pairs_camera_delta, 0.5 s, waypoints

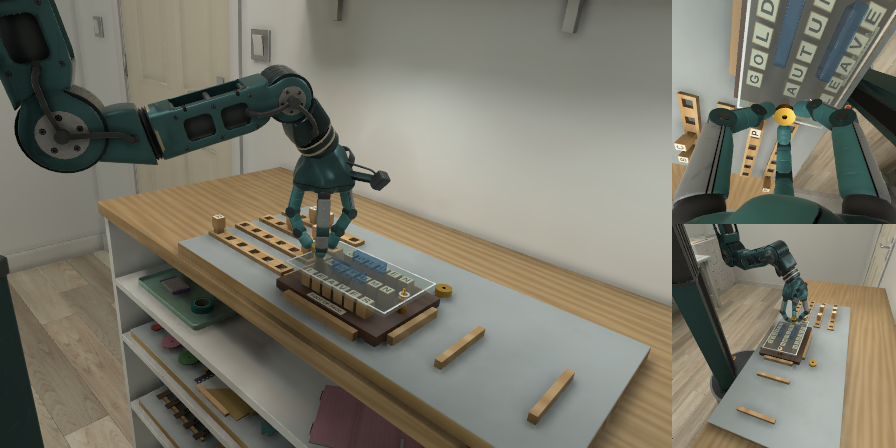R -25 29 767, -6 93 37, -83 16 -53, 26, tips 0 -21 152, 19 11 152, -18 11 153. Base. Camera 402, 6 -93 -37

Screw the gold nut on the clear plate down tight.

position x=+0 y=+1 z=+0 rotation rx=+0.6 ry=-10.8 rz=-4.4 grip=+4 thumb thumb_x=+0 thumb_y=-1 thumb_z=+0 index index_x=+2 index_y=+1 index_z=+0 middle middle_x=-2 middle_y=+1 middle_z=+0 | base forward=+0 left=+0 turn_left=+0.0
